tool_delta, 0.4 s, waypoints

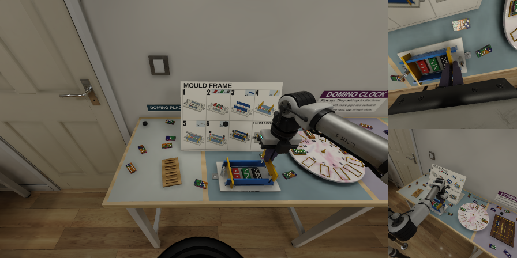R 269 442 344, 1 100 0, 100 -1 1, 5. Base. Head 6 41. Camera 1386, 0 66 75, 100 0 0

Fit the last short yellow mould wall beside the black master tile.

R500500504500500500495 B500500500
